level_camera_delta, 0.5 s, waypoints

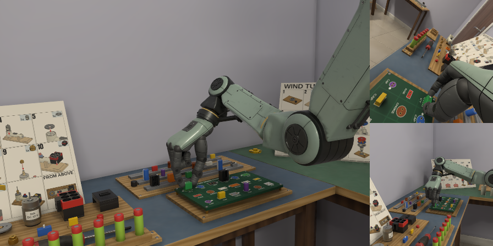R -4 301 829, -4 100 -4, -90 -5 -44, 5, tips 20 40 148, 21 75 150, 9 54 75, -14 52 68. Base. Camera 1104, -1 18 98, 100 4 0

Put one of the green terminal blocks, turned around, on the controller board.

R500503500500500500495t501511496i502488496m500500500r500500500 B500500500
